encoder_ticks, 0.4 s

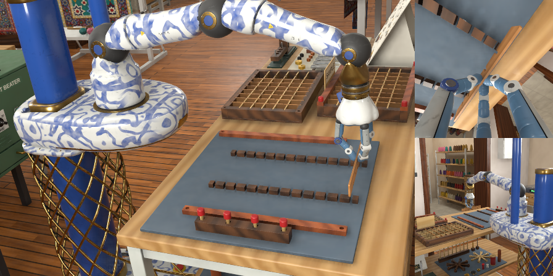R joints 3 72 -5 37 5 68 -7, 723 -52 70, 6 -1 -100, 100 2 6, 0, tips 0 -11 146, 5 3 146, -6 3 146. Torso joints 579. Base. Camera 871 -1140 671, -39 81 -44, 92 38 -12
2079,2865,1991,2471,2100,2817,1972,0,0,-11,146,5,3,146,-6,3,146,579,0,0,2048

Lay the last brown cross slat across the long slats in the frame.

2021,2696,2006,2731,2081,2729,1932,7,0,4,138,-14,-8,132,13,-7,132,579,0,0,2048
